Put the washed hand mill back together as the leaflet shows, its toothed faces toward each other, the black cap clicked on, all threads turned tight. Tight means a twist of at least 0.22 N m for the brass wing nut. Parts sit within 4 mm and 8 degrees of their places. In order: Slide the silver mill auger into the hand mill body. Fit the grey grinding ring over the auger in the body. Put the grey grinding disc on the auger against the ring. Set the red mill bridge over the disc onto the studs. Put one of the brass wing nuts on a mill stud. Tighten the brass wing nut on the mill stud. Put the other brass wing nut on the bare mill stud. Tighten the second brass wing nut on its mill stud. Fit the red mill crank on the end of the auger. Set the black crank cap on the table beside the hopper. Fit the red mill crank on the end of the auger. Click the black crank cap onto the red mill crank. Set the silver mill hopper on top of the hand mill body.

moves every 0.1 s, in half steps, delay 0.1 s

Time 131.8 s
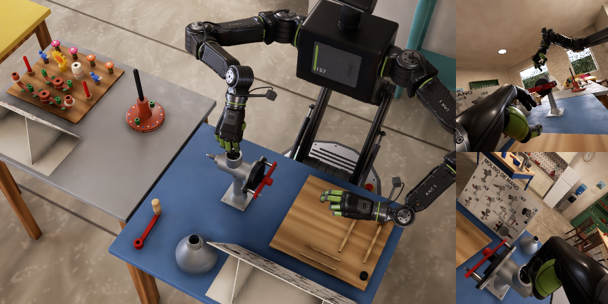C553 R497853519504600496464498407000t521544580i517548625m506544574r490540567l478538560e469825610 L573891493436567538570571494034t515478625i524429625m506429625r490460566l479461559e670845517

L587520493446546484500
L583520492450550483500e487470496
L576520493453552479500
L568520494455554478500
L560522496459556477500
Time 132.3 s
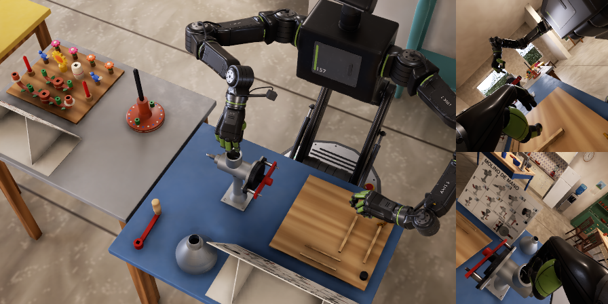C553 R497853519504600496464498407000t521544580i517548625m506544574r490540567l478538560e469824610 L595897490459588524565547440034t515478625i524429625m506429625r490460566l479461559e669839516

L549520499462558475500
L538520501466556472500
L526520503473554471500
L516516503478548474500
L505510505485536481500e471498491
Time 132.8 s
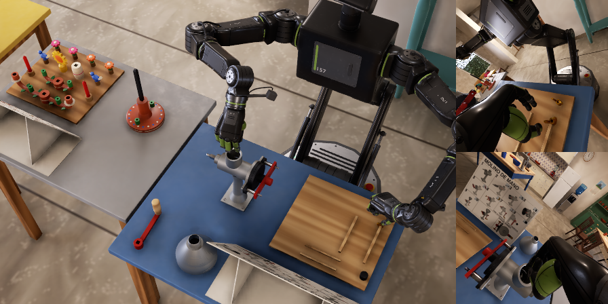C553 R497853519504600497464498407000t521544580i517548625m506544574r490540567l478538560e469825610 L610905488492600506526508404034t515478625i524429625m506429625r490460566l479461559e661833513

L501504504492520490500
L499502504497508495500
L500498502
hold
hold
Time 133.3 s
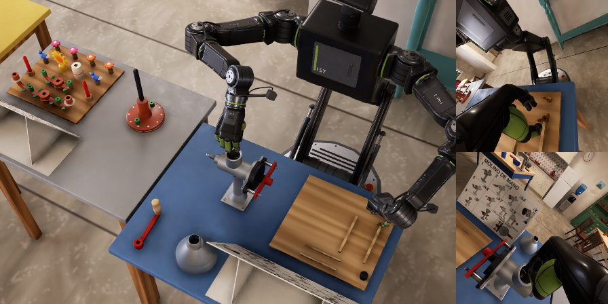C553 R497853519504600496464498407000t521544580i517548625m506544574r490540567l478538560e469825610 L610906488499600501514501401034t515478625i524429625m506429625r490460566l479461559e659833513

hold
hold
L497498504
hold
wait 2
L504506503498500500500
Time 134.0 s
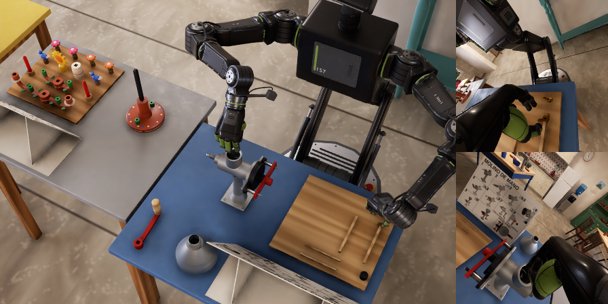C553 R497853519504600496464498407000t521544580i517548625m506544574r490540567l478538560e469825610 L610906488499600501514501401034t515478625i524429625m506429625r490460566l479461559e659833512

L506516501
L508526501498502498500
L506532501
L504532501
L502528500
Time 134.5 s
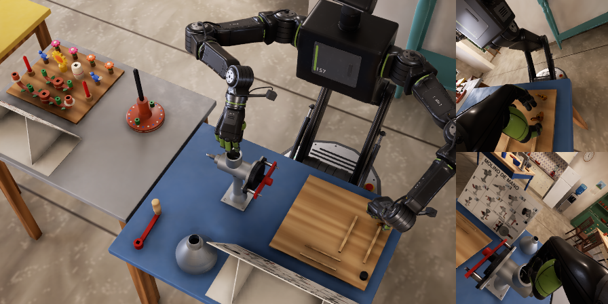C553 R497853519504600496464498407000t521544580i517548625m506544574r490540567l478538560e469825610 L612913488501600500513500401034t515478625i524429625m506429625r490460566l479461559e658836512

L500520502498500500500
L500510502
L500504502
hold
hold
